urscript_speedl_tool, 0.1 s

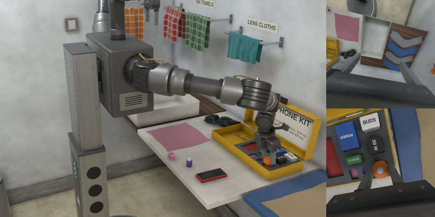R 455 788 1305, 21 97 11, 44 0 -90, 44. L -62 330 2009, 0 100 0, -43 0 90, 110. Base. Camera 1648, 0 39 92, 100 -1 0

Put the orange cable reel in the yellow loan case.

speedl(in_tool([-0.001, 0.001, 0.008, 0.00, 0.00, 0.00]), a=5) # right
rq_move(170) # right
speedl(in_tool([0.000, 0.000, 0.000, 0.00, 0.00, 0.00]), a=5) # left
rq_move(0) # left
set_base([0.000, 0.000, 0.00])
